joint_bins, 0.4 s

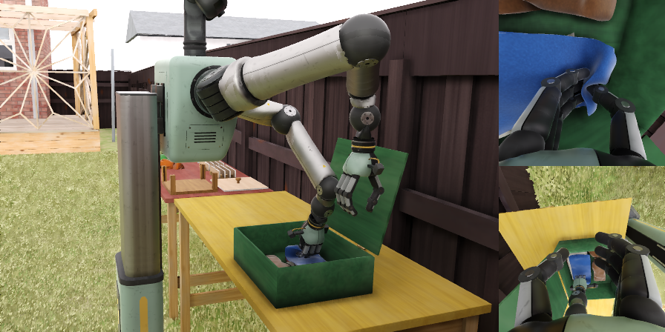R joints 124 54 -129 127 -71 9 -22, 426 -286 315, 0 0 -100, -100 2 0, 40, tips 0 -29 144, 23 29 147, 0 28 146, -23 28 146. L joints 77 -12 -138 64 -74 2 82, 469 111 41, 0 51 -86, 0 86 51, 2, tips 0 16 145, 23 2 145, 0 -4 148, -23 2 145. Torso joints 911. Base. Camera -236 -1306 634, 32 93 -18, 94 -33 1

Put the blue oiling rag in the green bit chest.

128 128 128 128 128 128 128 81 128 128 128 128 128 128 128 128 128 128 128 128 135 158 144 159 142 111 125 84 128 148 130 128 102 129 128 102 129 128 102 130 128 128 128 128
